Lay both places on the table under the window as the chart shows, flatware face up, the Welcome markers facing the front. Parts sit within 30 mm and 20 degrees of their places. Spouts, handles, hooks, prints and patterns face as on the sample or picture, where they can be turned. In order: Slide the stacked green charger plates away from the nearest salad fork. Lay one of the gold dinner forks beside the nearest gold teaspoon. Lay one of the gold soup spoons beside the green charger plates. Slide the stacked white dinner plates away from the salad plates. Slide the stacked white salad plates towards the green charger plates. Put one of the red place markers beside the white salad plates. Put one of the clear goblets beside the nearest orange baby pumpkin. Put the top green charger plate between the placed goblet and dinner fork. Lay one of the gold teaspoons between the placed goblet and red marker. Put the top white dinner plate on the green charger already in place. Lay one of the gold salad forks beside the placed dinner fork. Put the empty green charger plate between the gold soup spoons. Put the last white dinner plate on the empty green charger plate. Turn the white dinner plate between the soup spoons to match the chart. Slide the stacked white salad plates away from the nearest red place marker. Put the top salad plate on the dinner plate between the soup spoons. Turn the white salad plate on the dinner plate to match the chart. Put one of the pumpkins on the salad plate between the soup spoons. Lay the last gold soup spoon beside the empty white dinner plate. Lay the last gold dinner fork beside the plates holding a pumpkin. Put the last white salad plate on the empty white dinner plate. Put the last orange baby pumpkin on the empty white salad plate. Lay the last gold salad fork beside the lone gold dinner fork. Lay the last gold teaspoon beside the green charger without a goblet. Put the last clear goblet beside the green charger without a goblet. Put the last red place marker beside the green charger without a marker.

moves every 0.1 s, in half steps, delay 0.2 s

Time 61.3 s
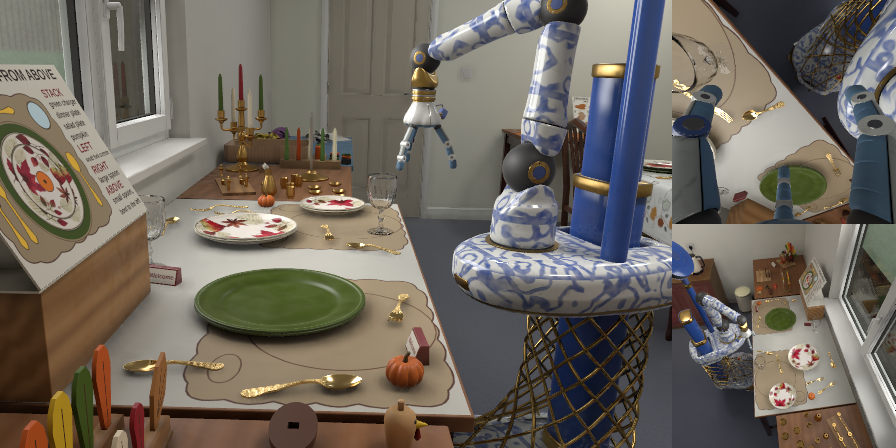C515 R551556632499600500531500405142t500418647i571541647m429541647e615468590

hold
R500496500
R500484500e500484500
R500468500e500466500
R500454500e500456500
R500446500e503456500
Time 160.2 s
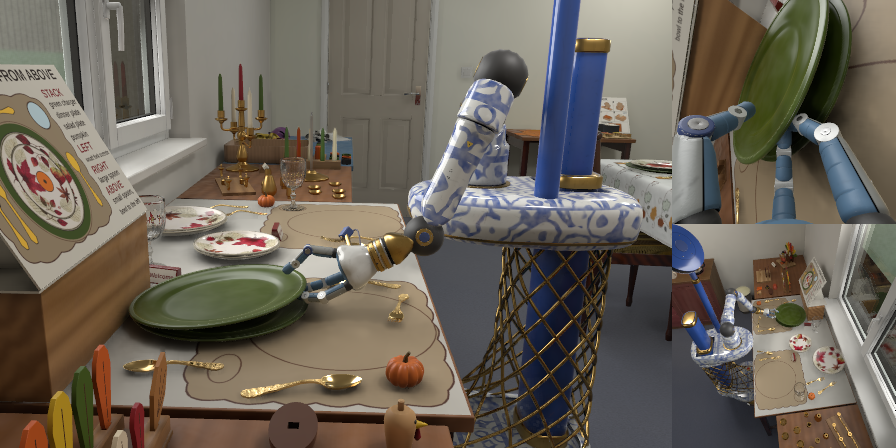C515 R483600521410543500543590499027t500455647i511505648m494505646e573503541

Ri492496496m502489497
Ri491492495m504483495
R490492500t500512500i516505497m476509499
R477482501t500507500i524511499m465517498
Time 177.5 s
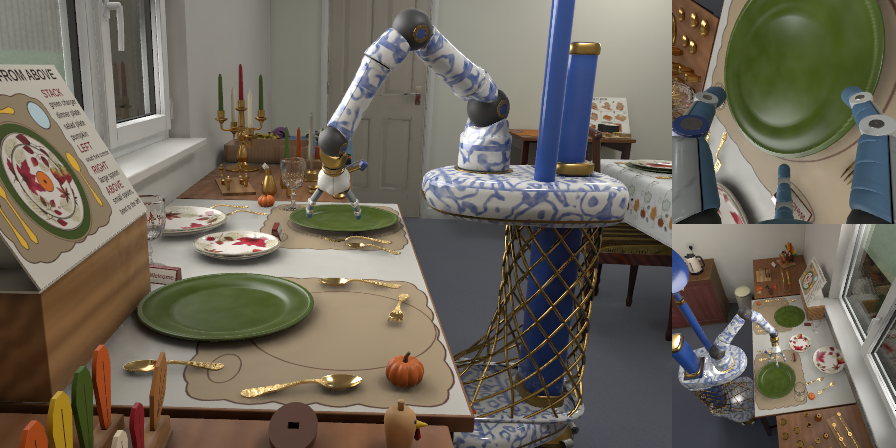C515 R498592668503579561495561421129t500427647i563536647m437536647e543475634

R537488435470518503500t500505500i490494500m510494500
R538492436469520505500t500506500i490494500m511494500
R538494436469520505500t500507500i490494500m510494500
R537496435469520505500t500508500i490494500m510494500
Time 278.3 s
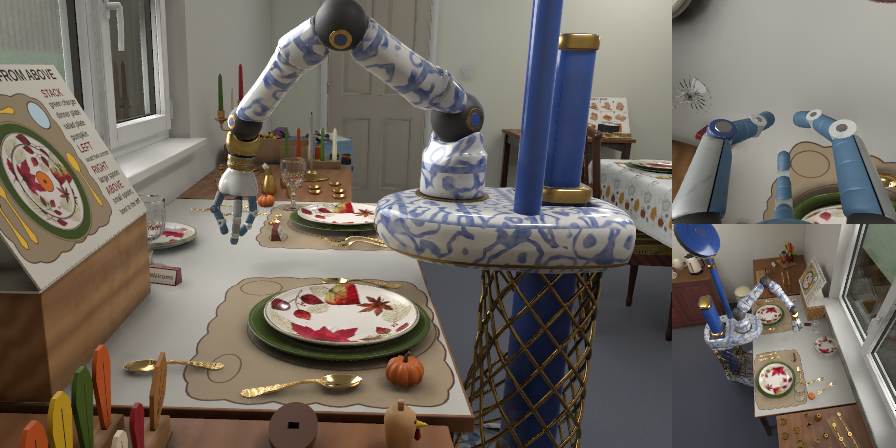C515 R439591589485599504594515470043t500479647i518510646m460523646e499481547

Rm510494500
Rm510494500
Rm510494500
Rt500502499i498499499m506496499
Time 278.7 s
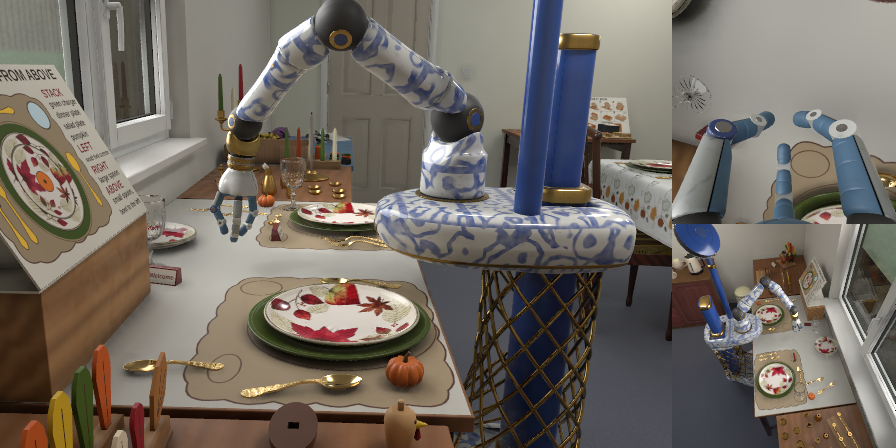C515 R439591589485599504594515470033t500479647i518510646m472516647e499481547

Rt500511496i487493494m511494495
R498500506t500499500i500501500m502499500
R489498522501496506500t500497501m501499501
R478498541503492512500t500494502i507504503m500500503
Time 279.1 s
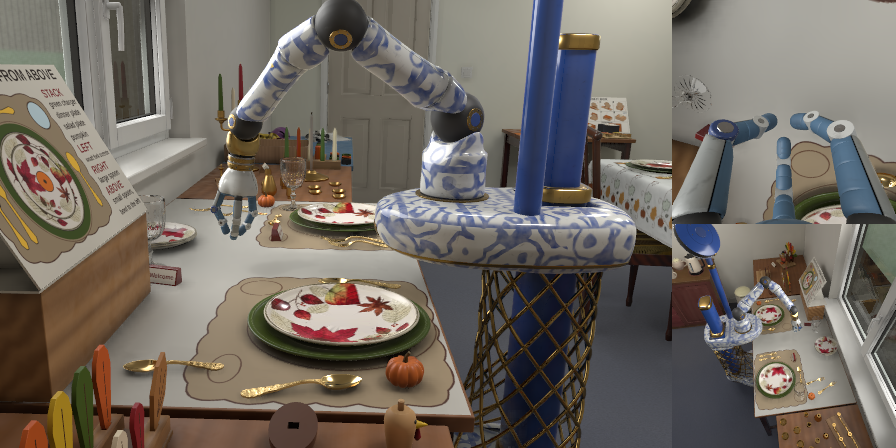C515 R439591589485599504594515470017t500485645i512507644m482510644e499481547

R466500564506488519500
R459502581505484524500
R454504590506482526500
R453508592505482528500
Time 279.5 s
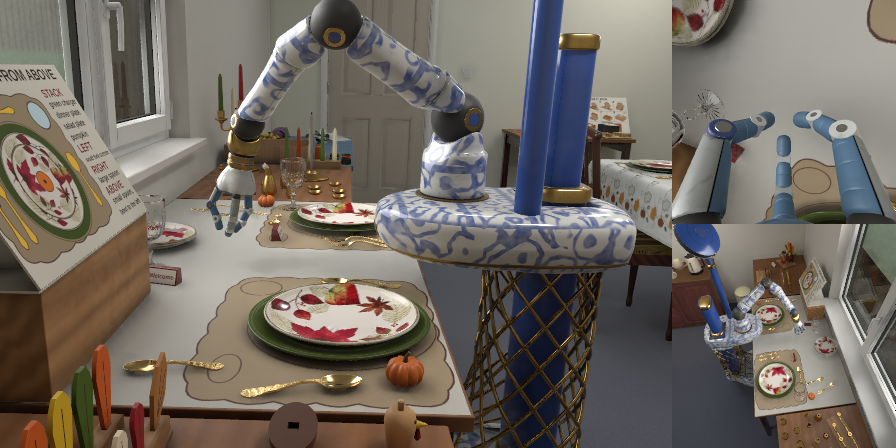C515 R432591601473596506594527479026t500479646i518511646m482510647e495480557

R452514594505482528500e475508600
R452518594505484528500e475520596
R455522586503486527500e475530586
R461520575502486524500
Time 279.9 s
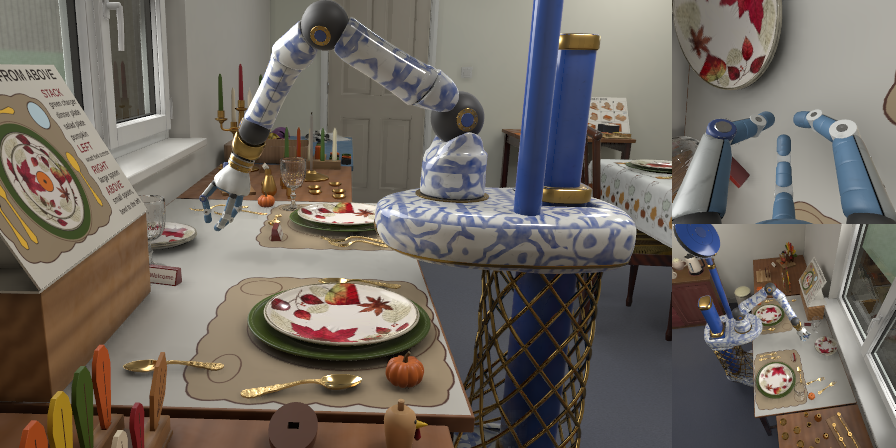C515 R420595623454588505588547493026t500479647i518511647m482510647e490482576

R471518558502488518500
R479512539499492514500
R489506519
R498502506
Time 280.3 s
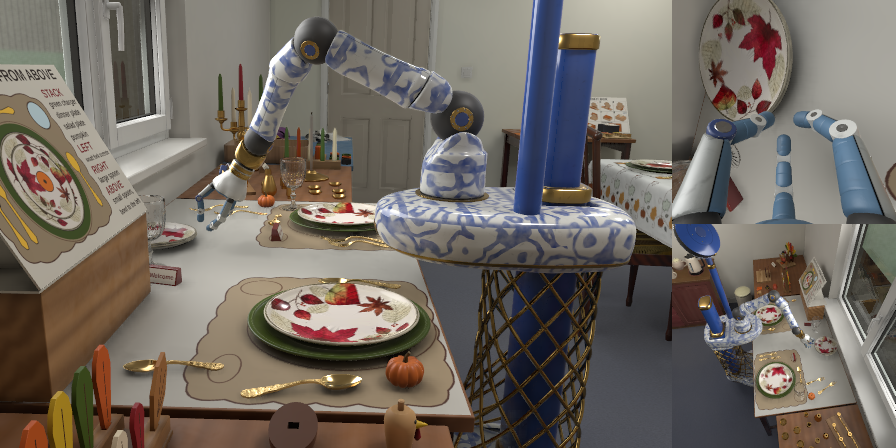C515 R415597633444583501583556499026t500479647i518511647m482510647e486488588

hold
hold
hold
hold
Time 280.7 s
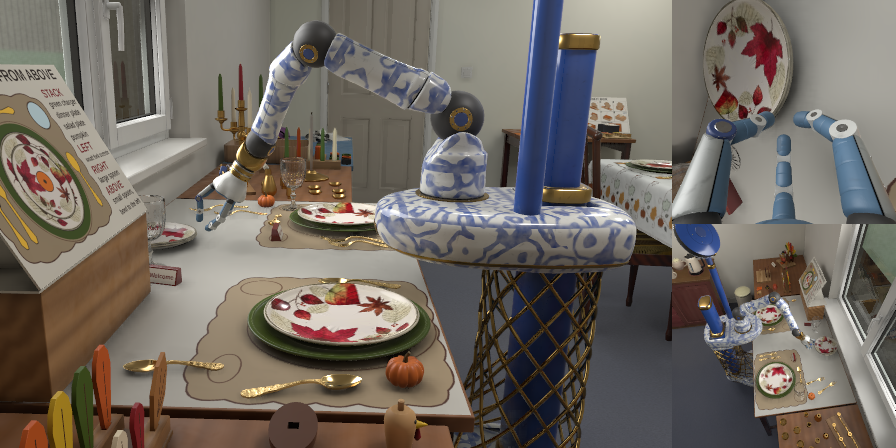C515 R414598634443582501582557499026t500479647i518511647m482510647e486489589

R498500499
R500500497
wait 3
Rt500485500i493496501m508496500
hold
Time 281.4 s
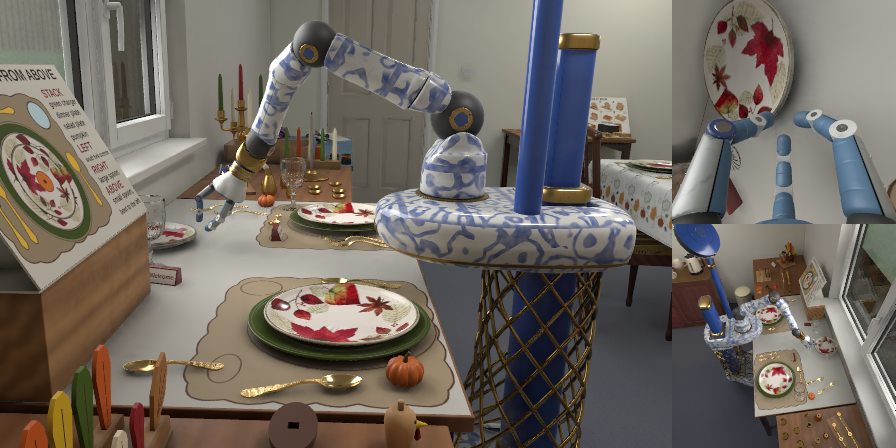C515 R414598634443582501582557499026t500478647i518511647m482510647e486489589

Rt500484500i492495500m509495499
Rt500487500i491495498m508495498
hold
Rm503498499
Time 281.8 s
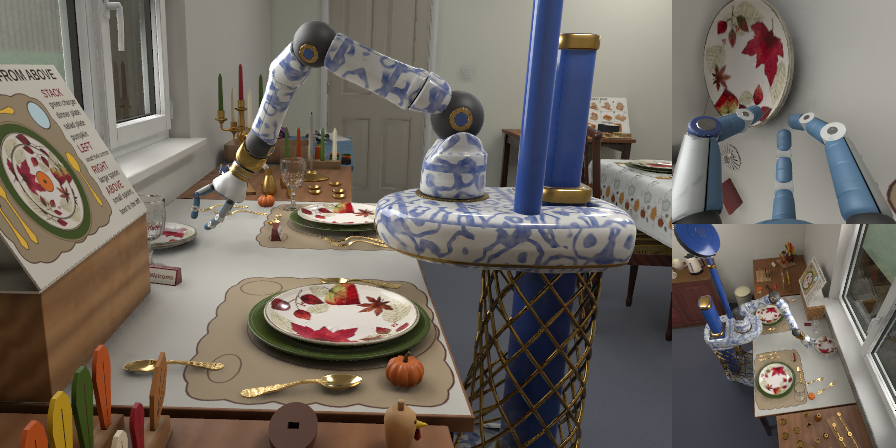C515 R414598634443582501582557499025t500460647i510506647m492505646e486489589

hold
Ri498499499
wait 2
R492516501
R483532503
R476538502502500501500
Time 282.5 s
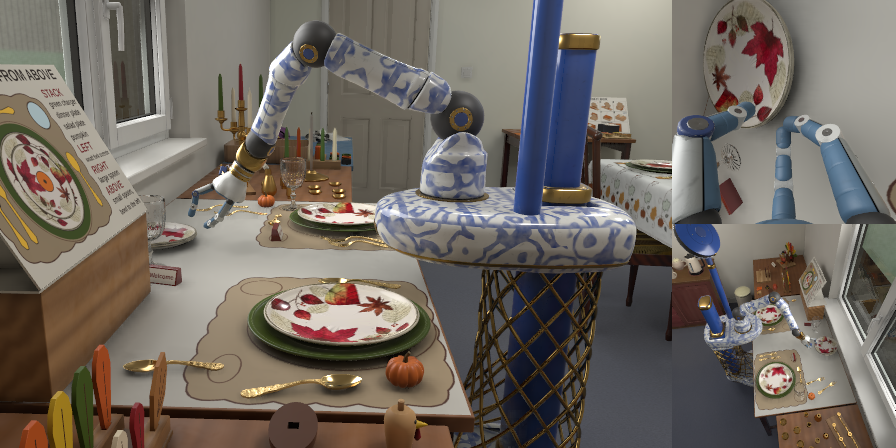C515 R414599634443582501582557499025t500455647i507504646m493503646e486490589

R472528502
R467514501
R464504501
R469494502m502499499
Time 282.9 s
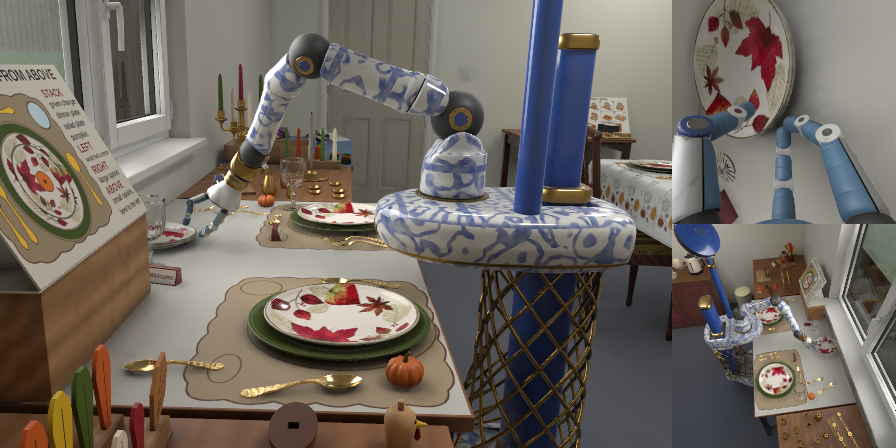C515 R408605634443582502582557499025t500455647i507504646m493504646e483497591

R474490501500500500500m503496498
R482492502m505494497
R486496499500500503500m505494496
R491498499501500513500m503496498
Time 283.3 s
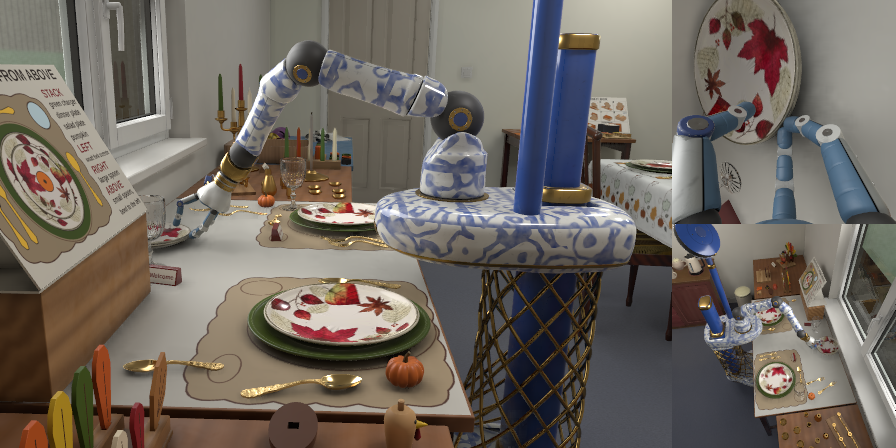C515 R403604634443582502582557499025t500455647i507504646m494504646e482499591

R494500498500500520500m503494497
R496502499499500529500i496495497m504490496
R496500499500500534500m504487495
R494498501501500540500i496494497m505484493
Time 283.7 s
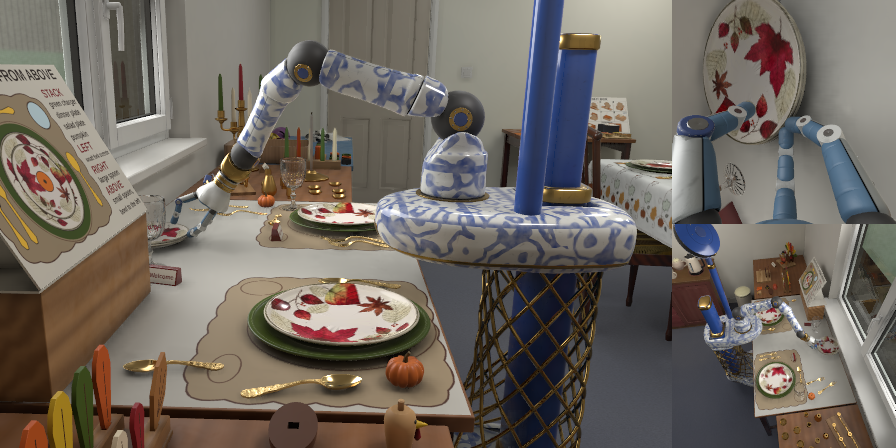C515 R402604634436577502577564500027t500455647i507506647m494507646e483499592

R494498501501500540500m505484493
R493496503501500536500i496496498m506485493
R492492501502500531500i497500499m506490495
R493490500501502526500i499502500m505501499
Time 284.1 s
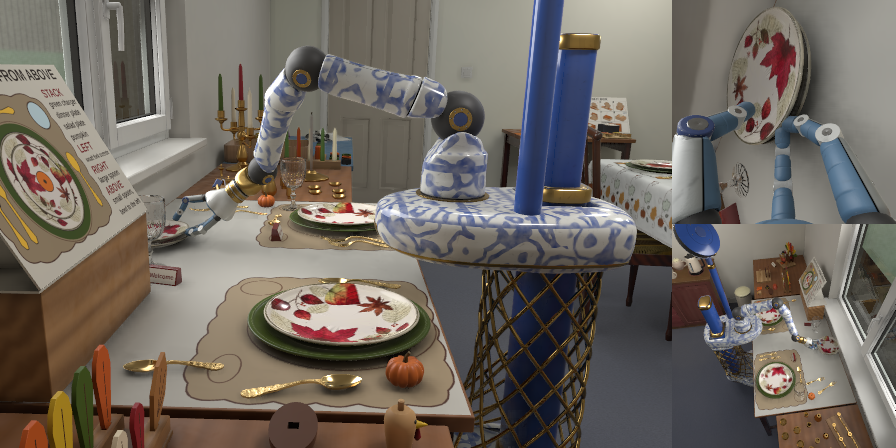C515 R401603634417556501556583500024t500455647i506501645m495494642e481504592

R490488500500502520500m501510503
R483486500501500513500m498511504
R477486501m497507503
R476486500m498503502
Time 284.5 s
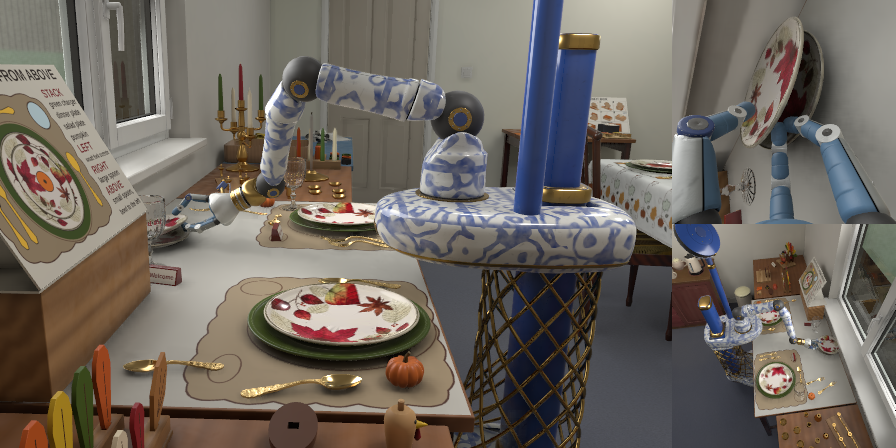C515 R400601634411545502545590500022t500455647i507506647m498498643e480508592

R477488501m499500500
R484492501m499498500
Rm500496499
Ri495496498m501494498
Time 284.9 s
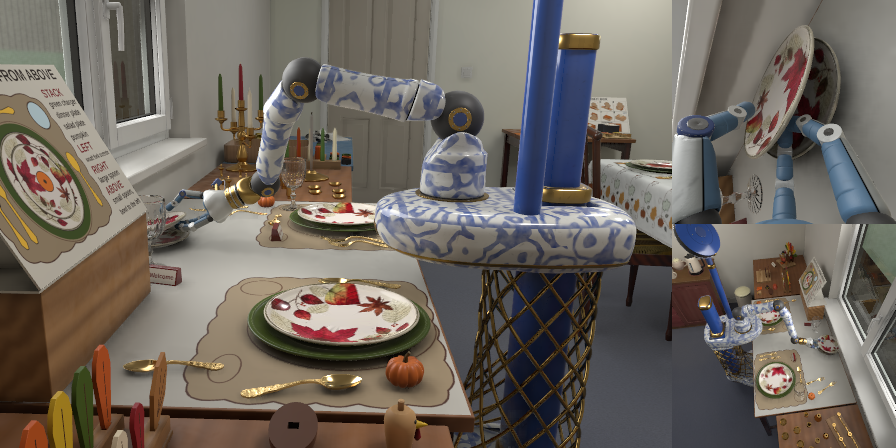C515 R395598634410543502543590500026t500455647i508505646m494505646e480507592

Ri494494497m502494497
Ri497497498m504494496
Ri499500499m506495496
Rm504500499
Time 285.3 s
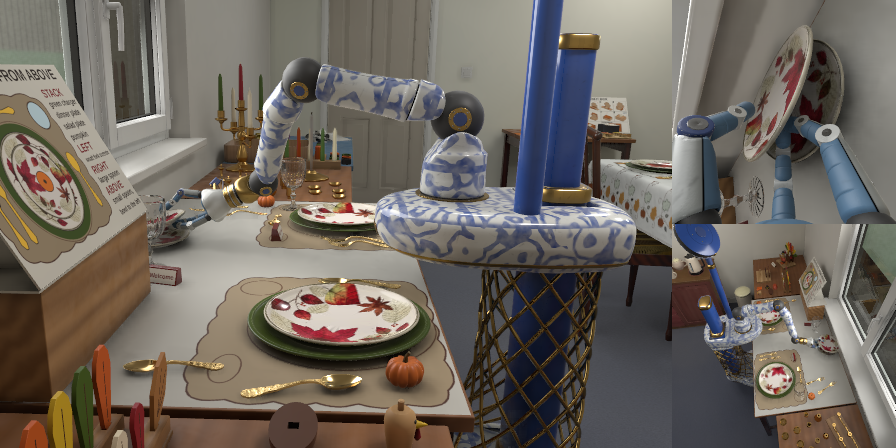C515 R395598634410543502543590500023t500455647i506502646m493501645e480508592

Rt500511500i507506500m492504501
Rt500510504m492503500
Rt500515501i507504500m491501500
Rt500518498i507503499m490499499
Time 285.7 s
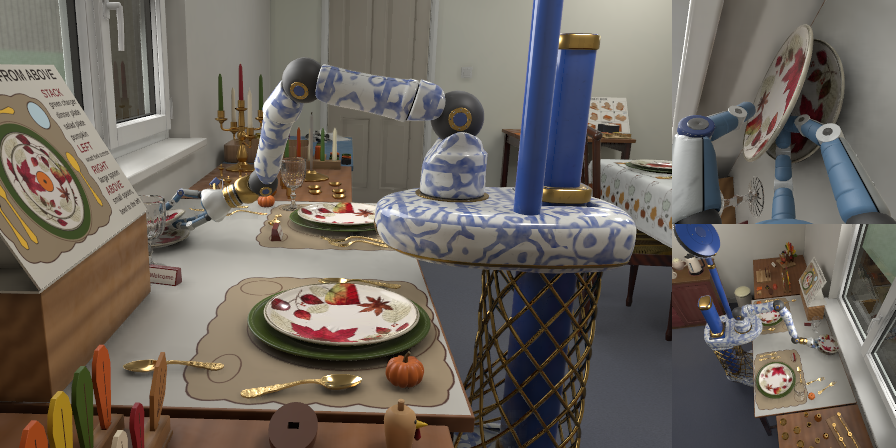C515 R395598634410543502543590500024t500460647i509506645m491505645e480508592

Rt500521496i508503499m490498499
Rt500519495i508504499m489498498
Rt500518495i511506502m490499498
Rt500517494i512507503m492501498
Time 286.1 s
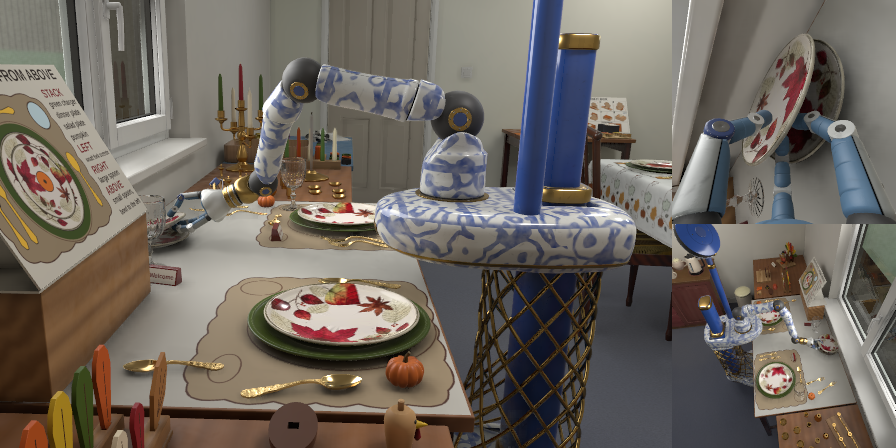C515 R395598634410543502543590500024t500483646i518510645m479508645e480508592

Rt500515494i513508502m492505499
Rt500514493i512507500m491509500
Rt500515492i511506499m488511501
Rt500513494i512504499m485511502
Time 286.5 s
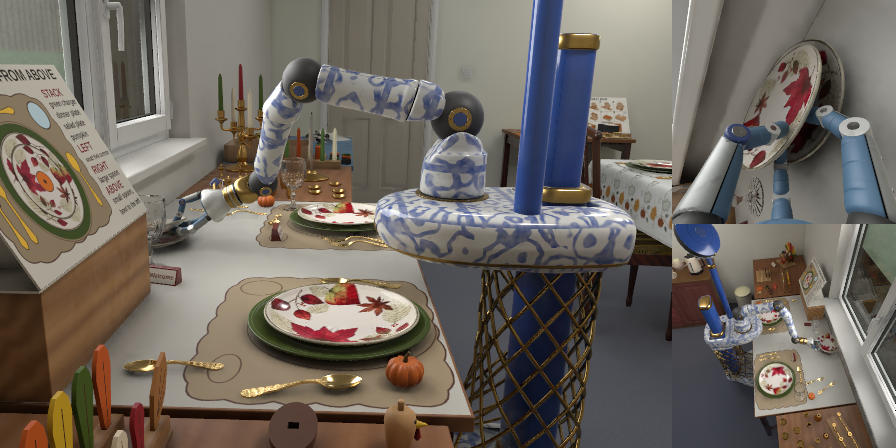C515 R395598634410543502543590500033t500502640i531519647m468515644e480508592

Rt500507497i513503498m484508500
Rt500505493i511499498m487501500
Rt500503496i504494499m495492500
Rt500498499i494489501m501490501
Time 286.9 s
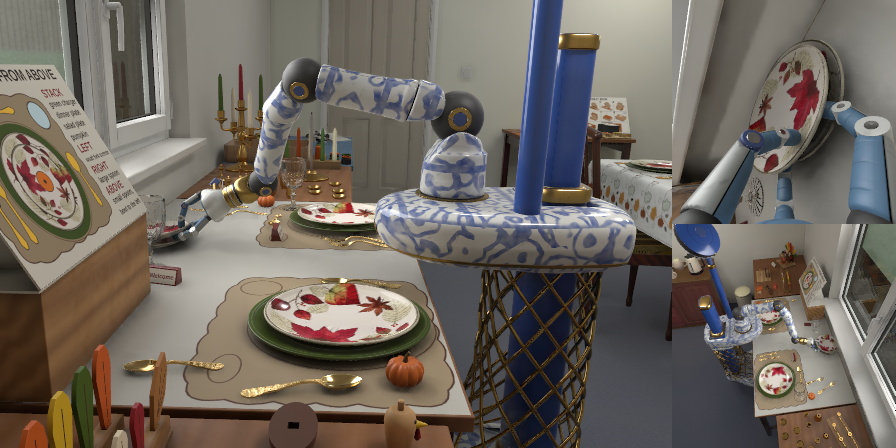C515 R395598634410543502543590500067t500514635i546527646m452528646e480508592

Rt500495501i491489501m505491501
Rt500493502i491491501
Rt500496500m506494500
Rt500501497i496496500
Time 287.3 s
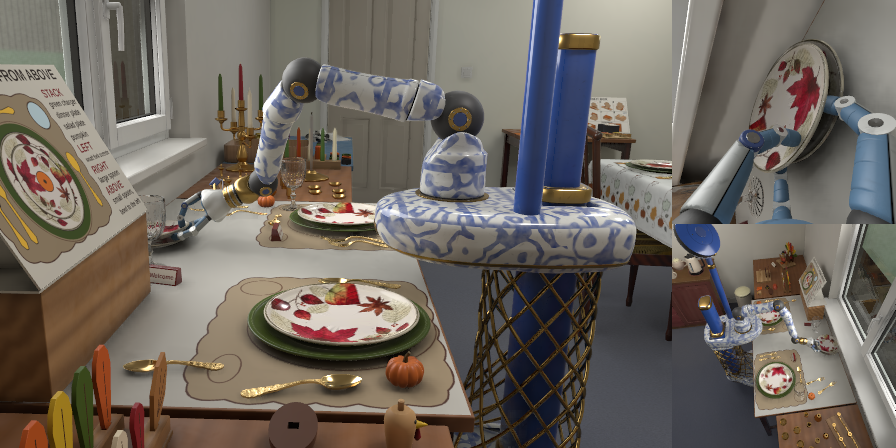C515 R395598634410543502543590500063t500510634i546522646m448523647e480508592

hold
hold
hold
hold
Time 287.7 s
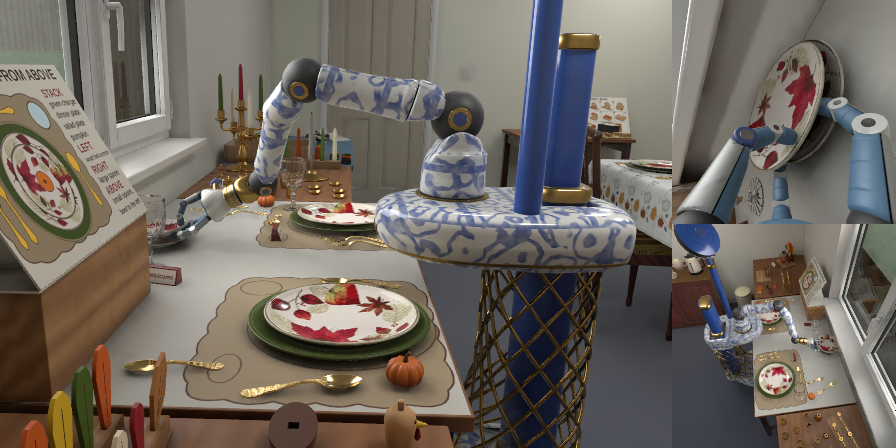C515 R395598634410543502543590500057t500508633i543521647m451521647e480508592

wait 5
R503494500499500504500
R503490500500500507500
R504490501500500507500
R503488500501500508500
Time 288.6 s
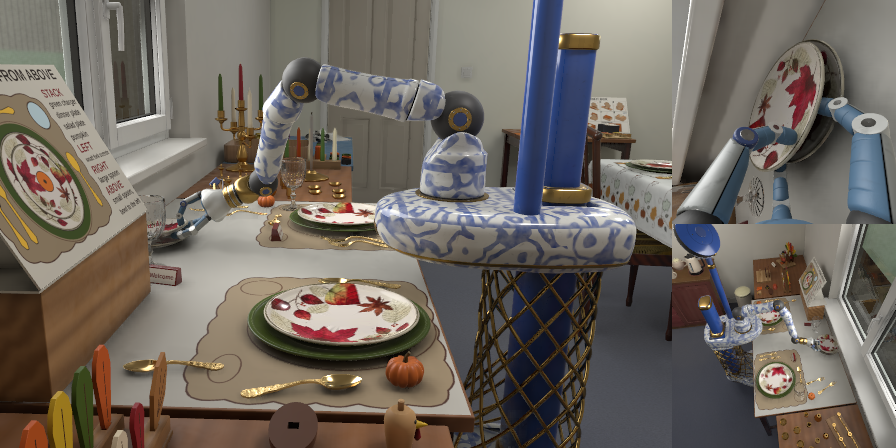C515 R395598634409542502542591500057t500508633i543521647m451521647e480508592

R504488501500500510500
R507484500499500514500
R510482500498500516500
R513482499500500517500
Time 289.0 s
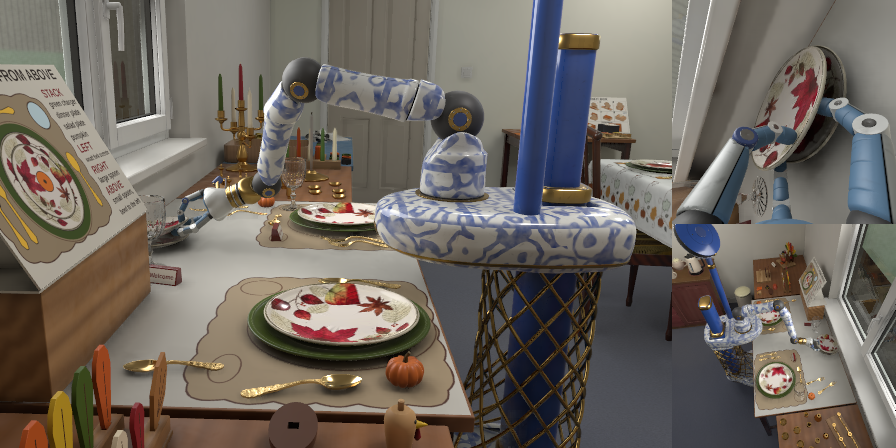C515 R396595634407536502536593500057t500507634i543522647m451522647e480508592

R514482501502500518500
R517480500502500518500
R523476499499500522500
R530472499501500523500
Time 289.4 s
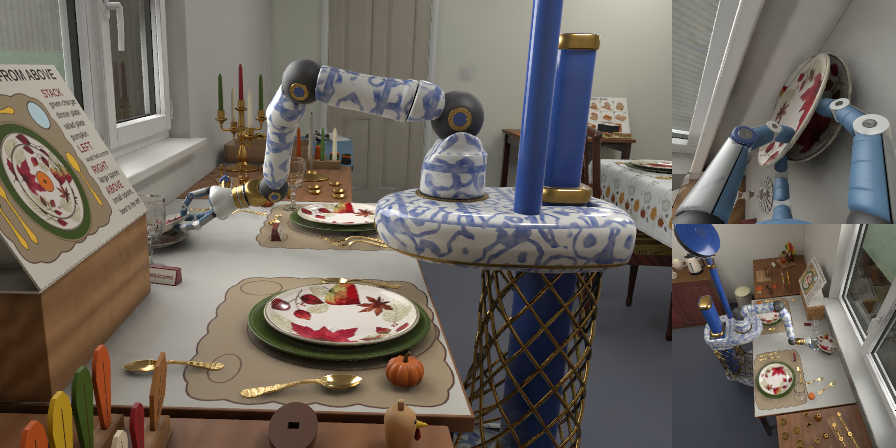C515 R399591634403524502524597501056t500505636i543524647m451524647e480509593

R544464500500500517500t500507494i498493500m502493500
R554454500499498512500
R558450498500498507500
R557452499500500507500
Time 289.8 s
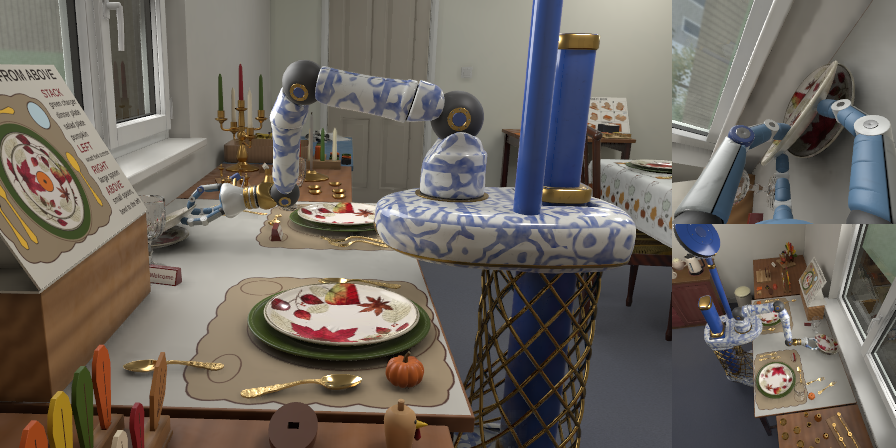C515 R406585634401514502514599501055t500501639i544525647m451526647e481506594

R547458500
R537468500
R520482500
R507492500
